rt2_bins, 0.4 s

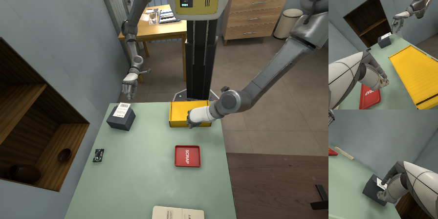R 531 -291 90, 65 5 -75, 75 6 66, 11, tips 15 31 134, 17 70 135, 6 47 81, -11 44 72. L 623 116 112, -9 -9 -99, -29 95 -6, 0, tips 17 -40 134, 18 -57 136, 7 -47 80, -11 -44 71. Base. Camera 988 182 715, -53 -31 -79, -33 93 -14

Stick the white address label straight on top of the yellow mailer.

0 134 112 126 129 125 127 226 128 128 128 128 128 128 128 128 128 128 128 128 130 131 133 131 124 126 255 128 127 128 128 128 128 128 128 128 128 128 128 128 128 128
